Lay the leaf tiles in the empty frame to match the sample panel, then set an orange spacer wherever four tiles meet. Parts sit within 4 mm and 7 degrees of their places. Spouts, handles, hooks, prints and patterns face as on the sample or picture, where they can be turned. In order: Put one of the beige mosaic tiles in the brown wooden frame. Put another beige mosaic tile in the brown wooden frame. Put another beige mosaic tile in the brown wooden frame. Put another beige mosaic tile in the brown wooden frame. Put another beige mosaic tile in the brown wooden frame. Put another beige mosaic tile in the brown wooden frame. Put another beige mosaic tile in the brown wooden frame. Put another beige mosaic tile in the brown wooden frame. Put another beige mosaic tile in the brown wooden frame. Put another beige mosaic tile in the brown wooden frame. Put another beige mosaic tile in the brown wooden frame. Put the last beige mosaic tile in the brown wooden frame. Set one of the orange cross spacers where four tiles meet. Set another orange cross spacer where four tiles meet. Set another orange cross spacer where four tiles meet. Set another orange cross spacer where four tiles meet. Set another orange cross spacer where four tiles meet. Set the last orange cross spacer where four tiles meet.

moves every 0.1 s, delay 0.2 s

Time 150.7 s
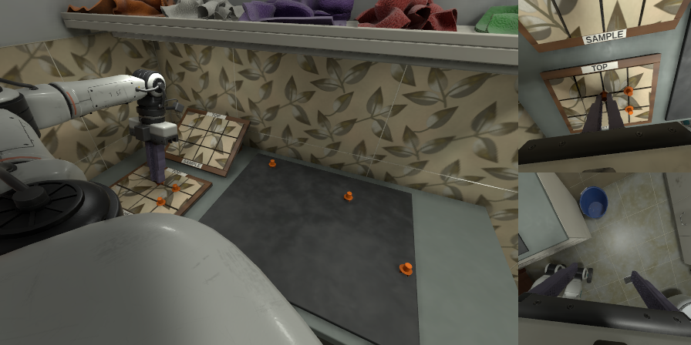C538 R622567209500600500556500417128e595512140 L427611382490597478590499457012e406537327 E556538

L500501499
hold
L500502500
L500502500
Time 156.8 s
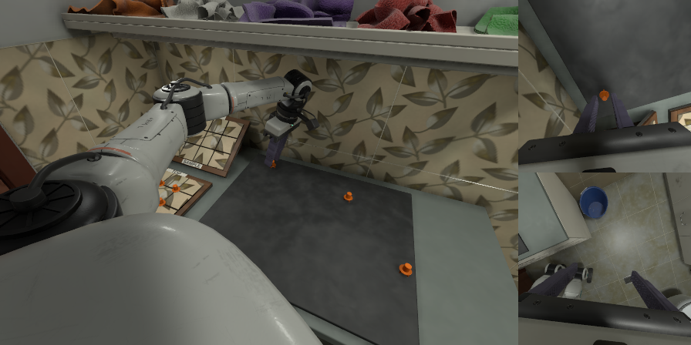C538 R622568208500600500556500417128e595513139 L512613409481597515440500420032e465545353 E556538

hold
hold
hold
hold
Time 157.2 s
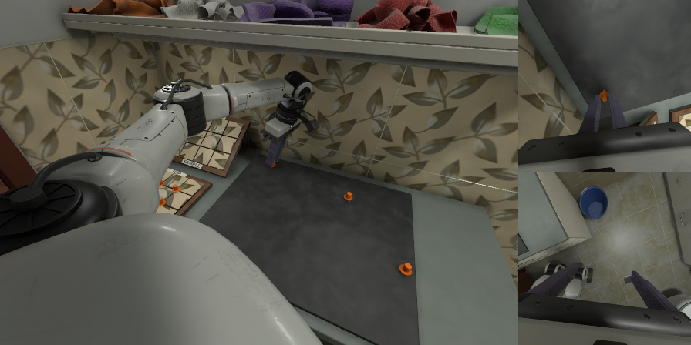C538 R622568208500600500556500417128e595513139 L512614409481597515440500420012e465545353 E556538

hold
L500493500
L499485499
L494482497500499500500
L486483494
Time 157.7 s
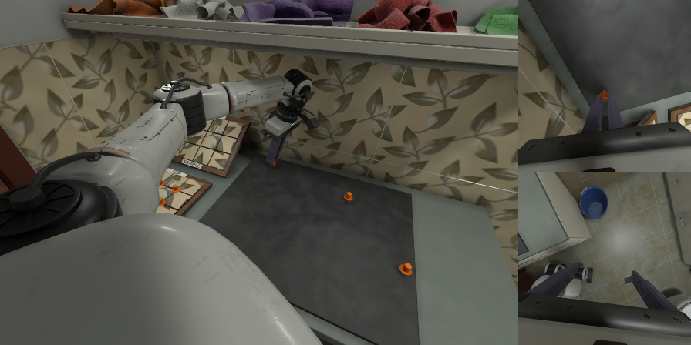C538 R622568208500600500556500417128e595513139 L512611409481597515440500420012e465545353 E556538

L473488489500498500500
L461494484500497500500
L454498481499497500500
L452499479499496500500
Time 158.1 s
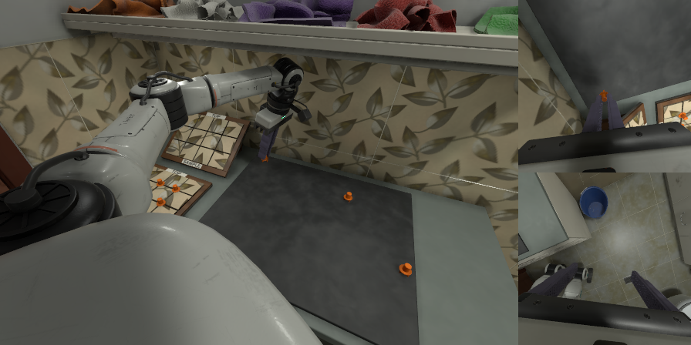C538 R622568208500600500556500417128e595513139 L503605405480597515442501419012e456542353 E556538

L451500479499496500500
L451500479499496500500
L451500479499496501500
L451500479499496501500
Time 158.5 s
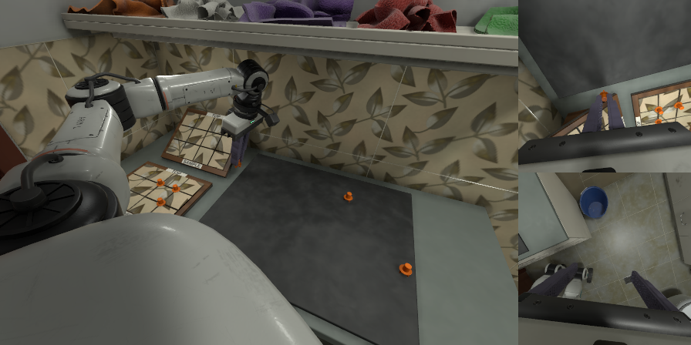C538 R622568208500600500556500417128e595513139 L481605396480597514446501416012e434541347 E556538

L451501479499496500500e460497472
L451501479499496500500e461499469
L451500480499496500500e466497467
L451500480499497500500e468497465
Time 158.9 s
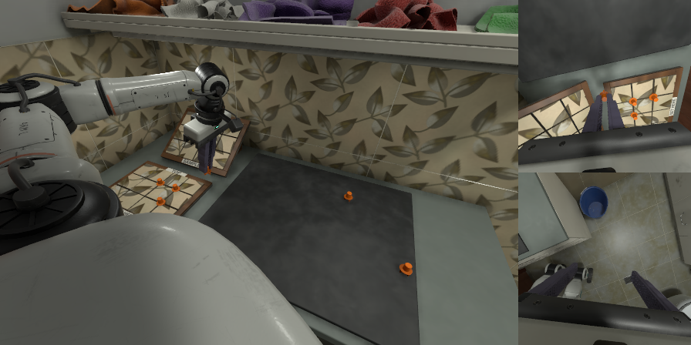C538 R622567208500600500556500417128e595512140 L459604386479597513451501413012e415538336 E556538

L451500479500497501500
L452501480500496501500
L453505481499496501500
L458508482499497500500e483500466
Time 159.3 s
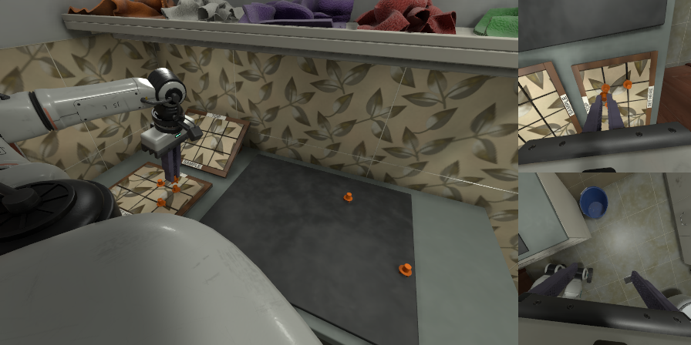C538 R622568209500600500556500417128e595513139 L437605377478597512456501410012e400538319 E556538

L469509486500498500500
L482508492
L492505497
L498502500
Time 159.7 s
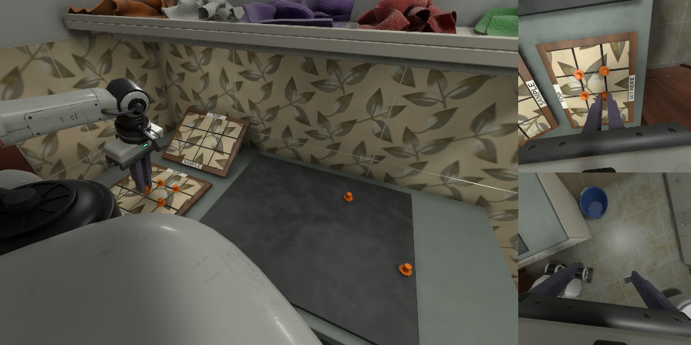C538 R622568208500600500556500417128e595513139 L421609370478597510460501409012e392537304 E556538

hold
L500500500500499500500
hold
hold
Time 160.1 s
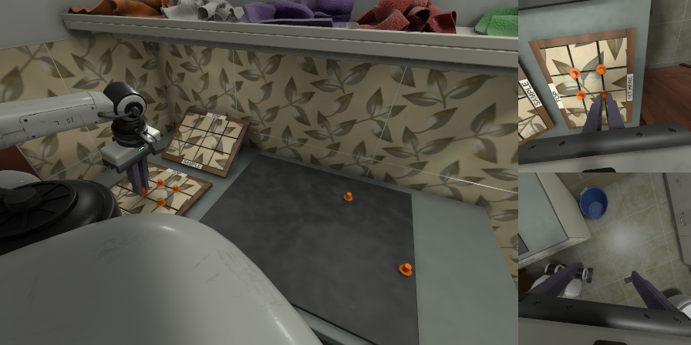C538 R622568208500600500556500417128e595513139 L420610370478597510460500408012e391537302 E556538

L501502500
L502504499
L501504499
L499503500
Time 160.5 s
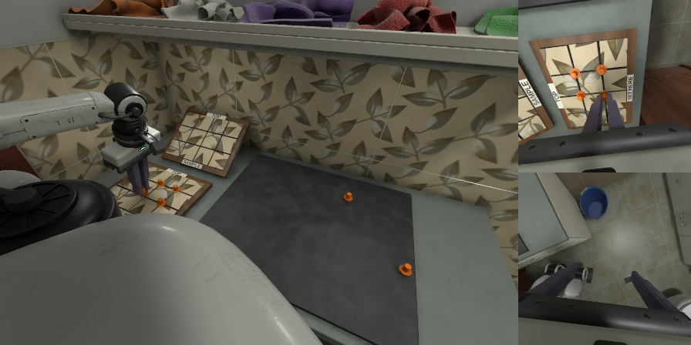C538 R622568209500600500556500417128e595513139 L420610370478597510460500408012e391537302 E556538

L499503501
L499502501
hold
L500501500
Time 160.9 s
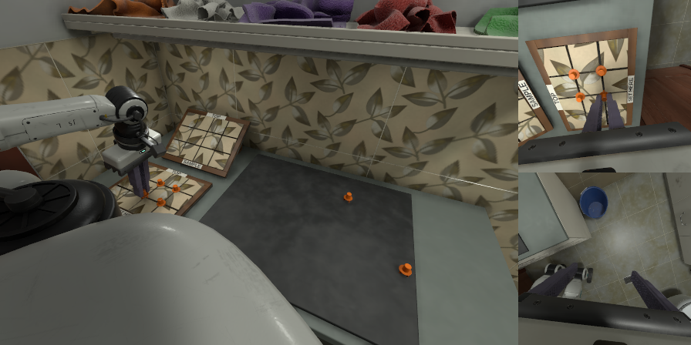C538 R622568209500600500556500417128e595513139 L420612370478597510460500408012e391537302 E556538

L500502500
L500503500
hold
hold
hold
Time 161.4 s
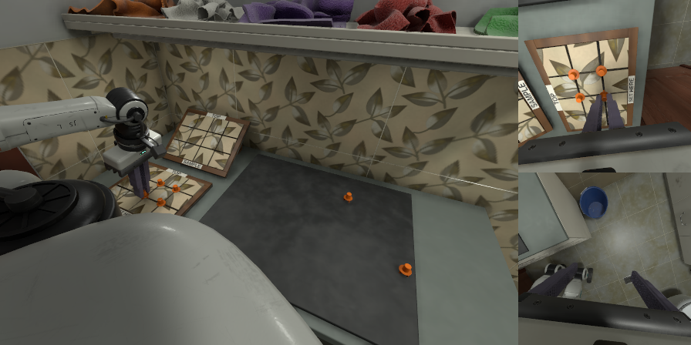C538 R622568209500600500556500417128e595513139 L420612370478597510460500408012e391537303 E556538

L500502500
L500503500500500500520
hold
hold
hold
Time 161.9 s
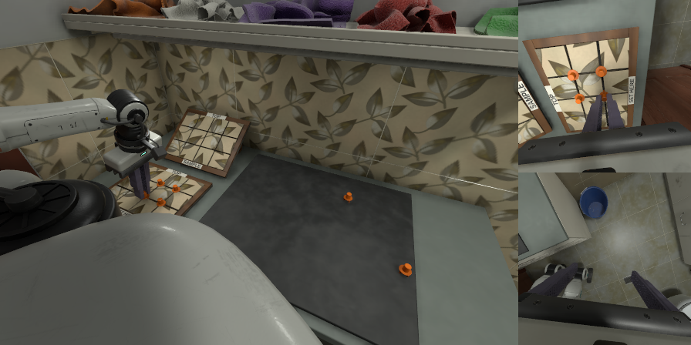C538 R622568208500600500556500417128e595513139 L420613370478597510460500408012e391537303 E556538

hold
hold
hold
hold
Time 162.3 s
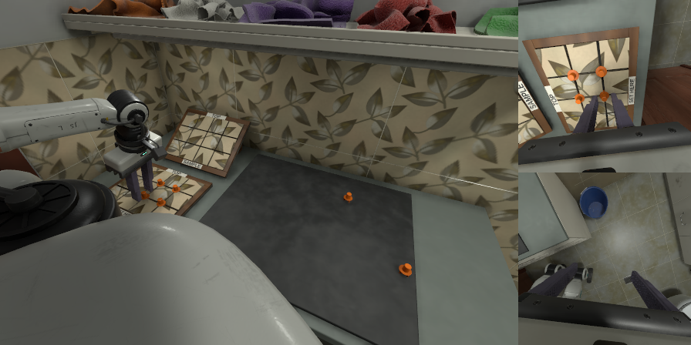C538 R622568208500600500556500417128e595513139 L420613370478597510460500408032e391537303 E556538

hold
L500492500
L501484500e500500499
L507482499499501500500e500501501
L515484500499503500500e503502508
L529489501500506500500
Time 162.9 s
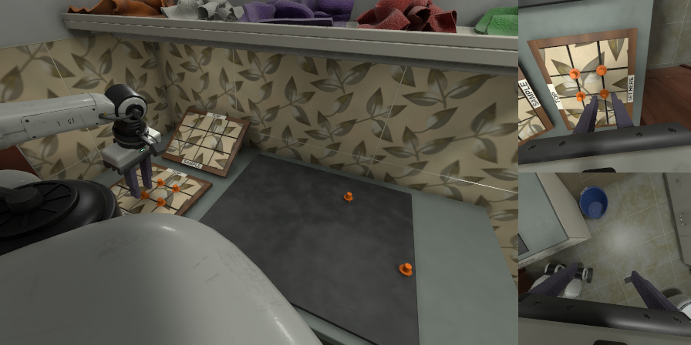C538 R622567208500600500556500417128e595513140 L420609370478597510460501408032e391536302 E556538

L541495500500508500500
L548498500500510500500
L551500501500511500500e517502531
L552501500500510500500e521505534
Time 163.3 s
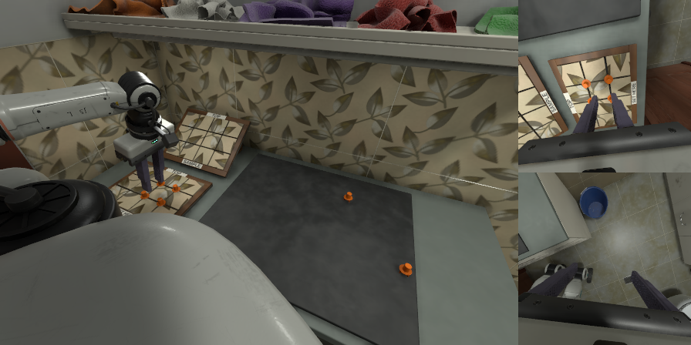C538 R622568209500600500556500417128e595513140 L432604370479597511453500412032e394536309 E556538

L552500500500510500500e523506534
L552500500500511500500
L552500500500511500500
L552500501500510499500
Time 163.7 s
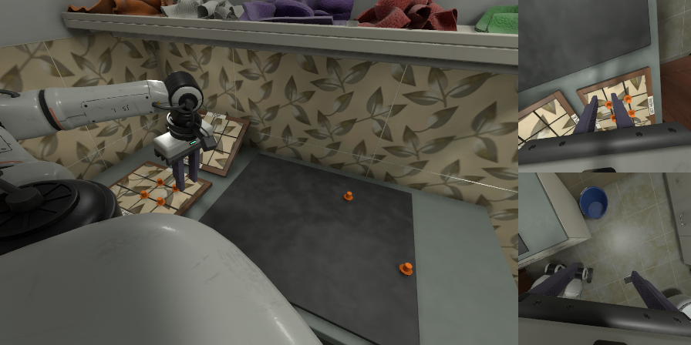C538 R622567209500600500556500417128e595512140 L455604370480597515439500421032e403538323 E556538

L552500501500510499500
L552500500500511500500
L552500500500511500500
L552500500500510499500
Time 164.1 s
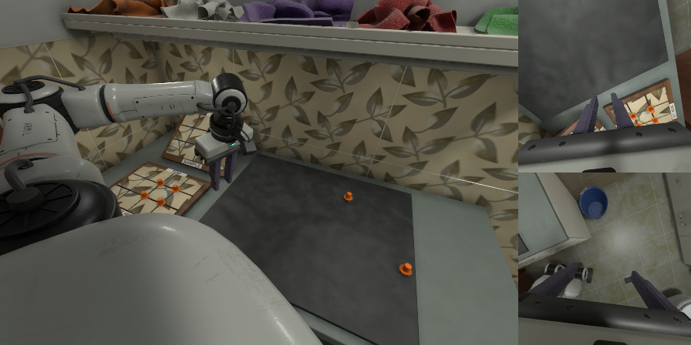C538 R622568208500600500556500417128e595513139 L479604370483597518427500432032e418539338 E556538

L552500500500510499500
L552500500500511499500
L552500500500511499500
L552500500500511500500e545500510
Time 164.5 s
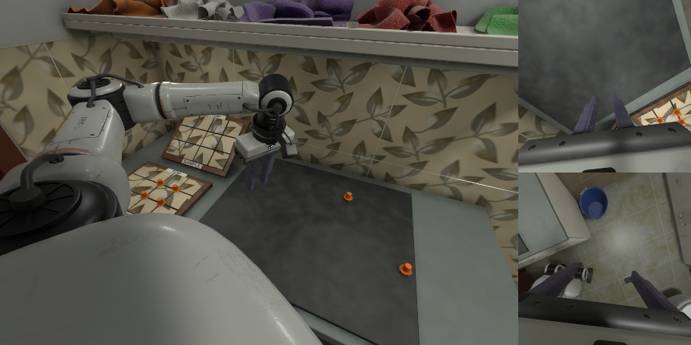C538 R622568208500600500556500417128e595513139 L502604370486597520417499444032e437541349 E556538

L552500500501511500500
L552500501501510499500
L552500500500510499500
L552500500500511499500
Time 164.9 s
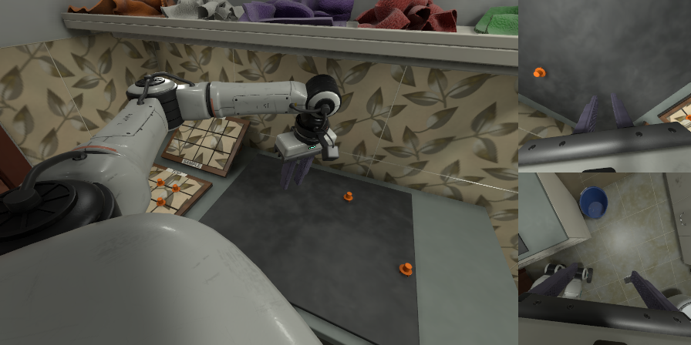C538 R622568208500600500556500417128e595513139 L526604370489597522409499459032e458542353 E556538

L552501500501511499500
L550505500501510499500
L545507500500509499500
L532509500500507499500
